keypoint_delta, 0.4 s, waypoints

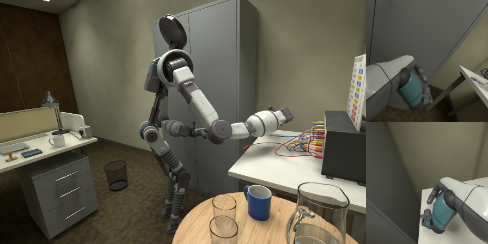R 599 415 1292, -41 71 57, 80 -1 60, 7, tips 24 39 133, 26 78 135, 8 54 93. L 211 495 1373, 82 49 -28, -32 -1 -95, 5, tips 24 -40 133, 26 -77 135, 8 -54 93. Base. Camera 1251, -2 24 97, 100 7 0

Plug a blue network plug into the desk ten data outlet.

R509541518479501474479501487t500500500i500500500m500500500 L500500500500500500500500500t500500500i499500501m500500500 B500500500
